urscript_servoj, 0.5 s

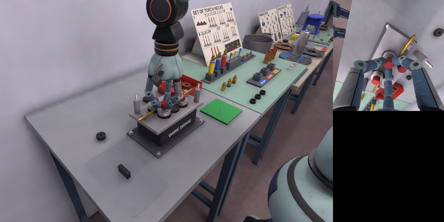R joints -16 15 115 -3 43 19, 404 120 137, 0 0 -100, 100 0 0, 18, tips 0 -16 146, 15 9 145, -16 9 145. Torso joints 292. Base. Camera 68 484 467, 54 -60 -59, -73 -68 3
servoj([-0.2860, 0.2667, 1.9996, -0.0479, 0.7582, 0.3233])
rq_move(223)
set_thumb([0.000, -0.016, 0.146])
set_index([0.015, 0.009, 0.145])
set_middle([-0.016, 0.009, 0.145])
set_torso([0.292])
set_base([0.000, 0.000, 0.0000])

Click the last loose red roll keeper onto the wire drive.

servoj([-0.2858, 0.2756, 2.0044, -0.0489, 0.7442, 0.3243])
rq_move(249)
set_thumb([0.000, -0.004, 0.140])
set_index([-0.001, 0.000, 0.136])
set_middle([0.000, 0.001, 0.136])
